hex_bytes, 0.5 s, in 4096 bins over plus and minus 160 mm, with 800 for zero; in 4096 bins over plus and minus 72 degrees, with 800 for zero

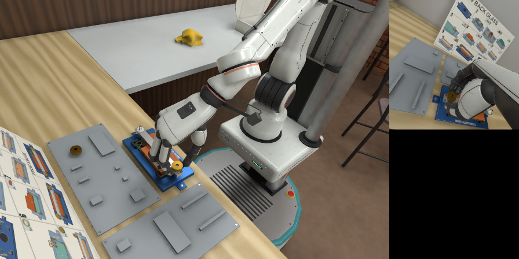R 22 546 463, 0 100 1, -91 0 -42, 30, tips 21 40 177, 34 92 178, 9 92 178, -14 57 94, -30 56 84. Base. Camera 616, 8 67 74, 99 -12 0

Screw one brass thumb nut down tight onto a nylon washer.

8007FF7FC7FD8045B2C7A800800800800800800800800800800800800800800800800800800
